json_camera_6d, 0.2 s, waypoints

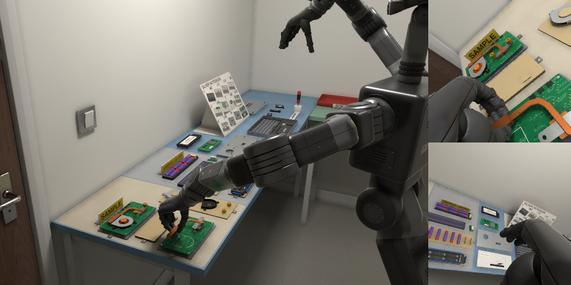R 281 -325 1305, -2 93 37, -70 -28 65, 96, tips 15 -12 123, 21 106 124, 4 106 125, -13 107 122, -28 104 102. L -119 262 1175, -3 93 37, 88 20 -43, 10, tips 16 -34 124, 23 -60 125, 6 -58 125, -10 -42 56, -22 -42 51. Base. Camera 725, 3 -93 -37
{"right": {"position": [0.281, -0.325, 1.305], "rotation": [-0.709, 0.245, -0.661, -0.704, -0.278, 0.653], "gripper": 0.096, "thumb": [0.015, -0.012, 0.123], "index": [0.021, 0.106, 0.124], "middle": [0.004, 0.106, 0.125], "ring": [-0.013, 0.107, 0.122], "little": [-0.028, 0.104, 0.102]}, "left": {"position": [-0.119, 0.262, 1.175], "rotation": [0.467, -0.316, 0.826, 0.884, 0.196, -0.425], "gripper": 0.010, "thumb": [0.016, -0.034, 0.124], "index": [0.023, -0.060, 0.125], "middle": [0.006, -0.058, 0.125], "ring": [-0.010, -0.042, 0.056], "little": [-0.022, -0.042, 0.051]}, "base": [0.000, 0.000, 0.000]}

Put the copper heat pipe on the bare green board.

{"right": {"position": [0.281, -0.325, 1.306], "rotation": [-0.709, 0.246, -0.661, -0.704, -0.278, 0.653], "gripper": 0.096, "thumb": [0.015, -0.012, 0.123], "index": [0.021, 0.106, 0.124], "middle": [0.004, 0.106, 0.125], "ring": [-0.013, 0.107, 0.122], "little": [-0.028, 0.104, 0.102]}, "left": {"position": [-0.120, 0.262, 1.176], "rotation": [0.480, -0.312, 0.820, 0.877, 0.201, -0.437], "gripper": 0.000, "thumb": [0.015, -0.047, 0.120], "index": [0.023, -0.054, 0.123], "middle": [0.005, -0.051, 0.122], "ring": [-0.011, -0.042, 0.056], "little": [-0.021, -0.041, 0.052]}, "base": [0.000, 0.000, 0.000]}
